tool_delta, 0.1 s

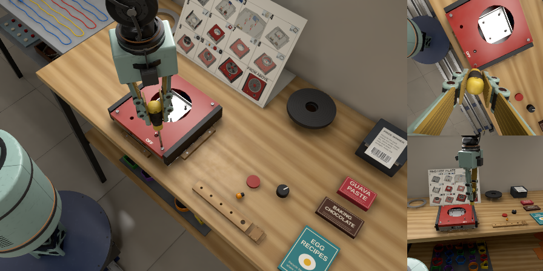R -118 716 532, 0 100 0, 97 0 24, 30. Base. Camera 947, 0 84 55, 100 0 0

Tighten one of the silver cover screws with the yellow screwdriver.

R500500500500500461490 B500500500
